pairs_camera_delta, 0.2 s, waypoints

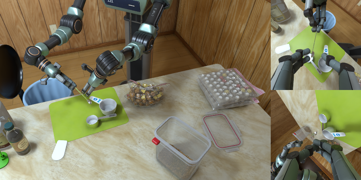R -305 -17 1114, 78 62 10, -10 -3 99, 0, tips 0 -3 143, 12 1 145, -12 3 145. L -209 -7 1062, -45 42 79, 45 -66 60, 30, tips 0 24 145, 12 -23 147, -12 -23 147. Camera 974, 0 -71 -71

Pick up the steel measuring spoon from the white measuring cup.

R: position x=+0 y=+0 z=+1 rotation rx=-0.4 ry=-0.5 rz=+0.1 grip=+1 thumb thumb_x=+0 thumb_y=+15 thumb_z=-9 index index_x=+0 index_y=-12 index_z=-6 middle middle_x=+0 middle_y=-13 middle_z=-7 | L: position x=-3 y=+2 z=+2 grip=-6 thumb thumb_x=+0 thumb_y=-4 thumb_z=-1 index index_x=+0 index_y=+3 index_z=-1 middle middle_x=+0 middle_y=+3 middle_z=-1
